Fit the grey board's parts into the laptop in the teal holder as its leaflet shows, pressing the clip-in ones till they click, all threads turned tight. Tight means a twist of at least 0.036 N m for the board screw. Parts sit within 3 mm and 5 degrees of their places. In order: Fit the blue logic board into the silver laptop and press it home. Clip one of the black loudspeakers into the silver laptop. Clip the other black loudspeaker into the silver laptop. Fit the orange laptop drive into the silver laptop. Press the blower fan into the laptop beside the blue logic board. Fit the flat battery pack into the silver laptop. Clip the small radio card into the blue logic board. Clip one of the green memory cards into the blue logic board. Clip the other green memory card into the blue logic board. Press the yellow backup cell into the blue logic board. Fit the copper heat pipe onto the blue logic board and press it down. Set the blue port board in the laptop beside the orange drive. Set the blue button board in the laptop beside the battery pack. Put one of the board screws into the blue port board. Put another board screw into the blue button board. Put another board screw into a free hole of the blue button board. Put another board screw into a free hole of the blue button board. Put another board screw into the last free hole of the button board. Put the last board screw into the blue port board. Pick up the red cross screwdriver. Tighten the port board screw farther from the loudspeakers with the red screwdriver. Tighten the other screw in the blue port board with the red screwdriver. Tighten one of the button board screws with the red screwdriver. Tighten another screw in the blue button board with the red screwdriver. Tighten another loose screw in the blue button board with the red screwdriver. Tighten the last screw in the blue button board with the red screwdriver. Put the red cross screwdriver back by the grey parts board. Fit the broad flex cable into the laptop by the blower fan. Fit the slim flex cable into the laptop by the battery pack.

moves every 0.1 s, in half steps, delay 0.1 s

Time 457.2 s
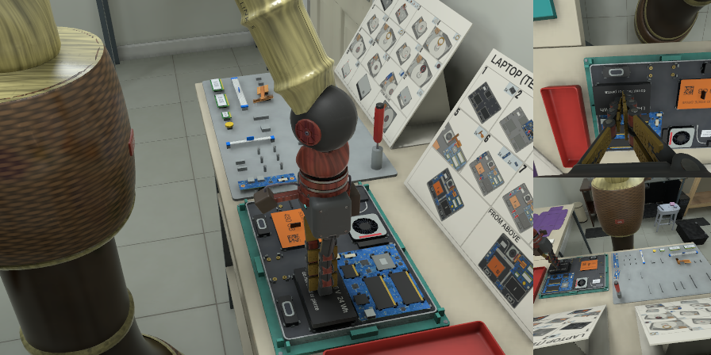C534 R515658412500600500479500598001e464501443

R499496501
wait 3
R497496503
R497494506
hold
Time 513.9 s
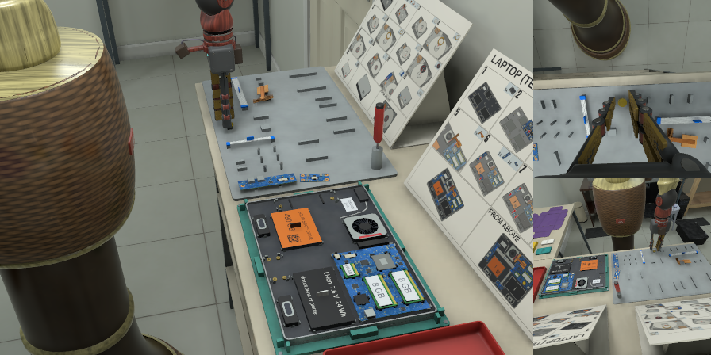C534 R469662553499600499479501598028e446491535

R497502497
hold
hold
hold
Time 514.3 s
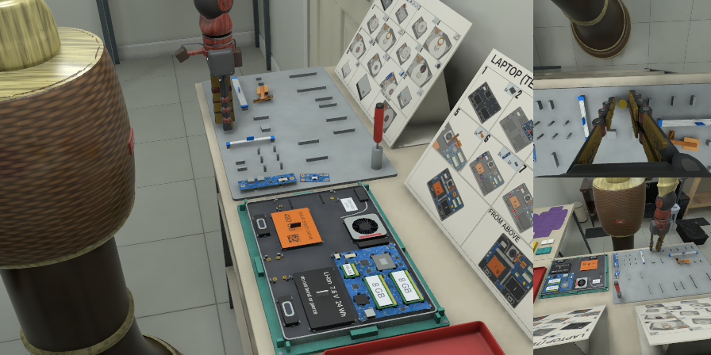C534 R469663553500600499478501598028e446492536

R499496499500500500484
hold
hold
hold
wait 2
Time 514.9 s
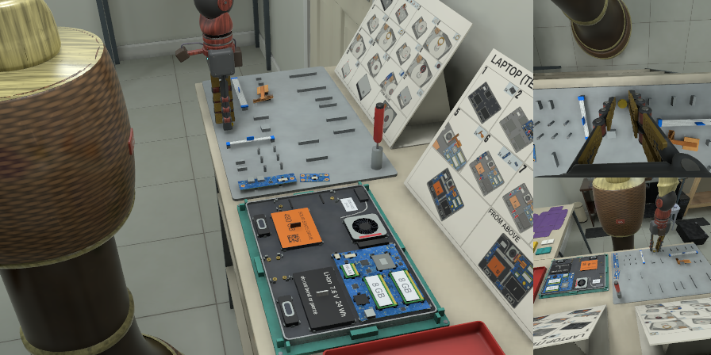C534 R469663553500600499478501598024e446492536

hold
hold
hold
R499498499500500500504
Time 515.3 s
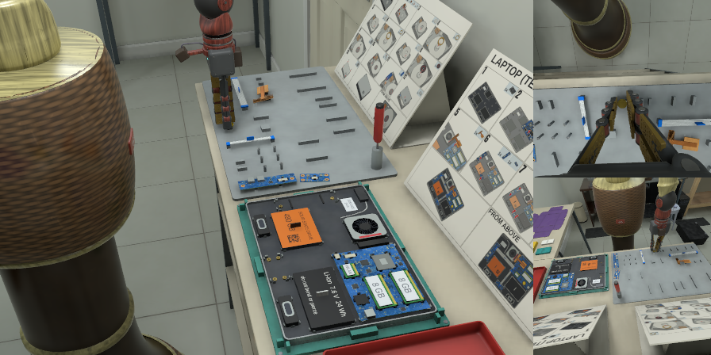C534 R469663553500600499478501598018e446492536

hold
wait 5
R499482499
R501464493
R510452469
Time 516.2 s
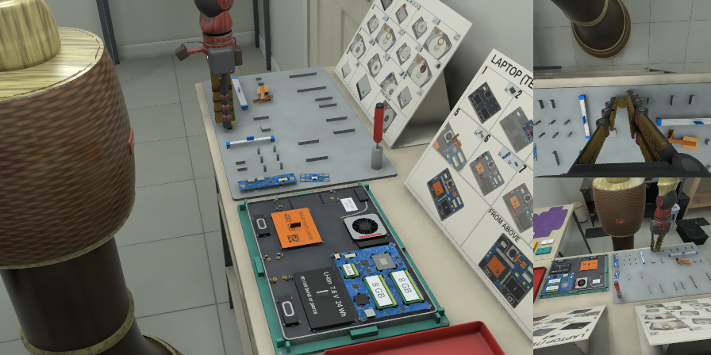C534 R469661553500600499478501598018e446492536

R522452439
R536464404
R546478381
R553490371
